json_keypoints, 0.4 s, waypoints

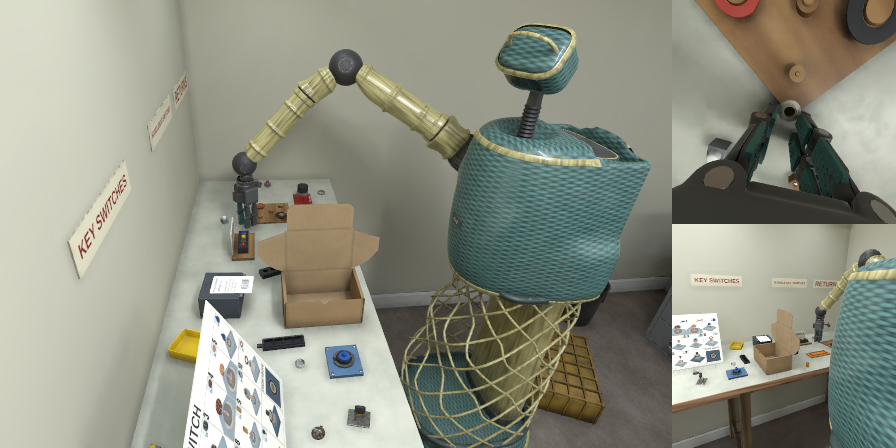R 834 -406 22, 0 0 -100, -57 82 0, 26. Base. Camera 807 1048 850, -18 -85 -50, -98 18 5
{"arm": {"points": [833.5, -406.6, 141.8, 846.6, -425.0, 21.7, 820.6, -387.4, 21.8]}, "base": [0.0, 0.0, 0.000]}

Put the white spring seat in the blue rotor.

{"arm": {"points": [841.2, -389.0, 236.0, 855.8, -404.1, 116.1, 827.5, -374.4, 115.9]}, "base": [-0.1, 0.0, 0.000]}
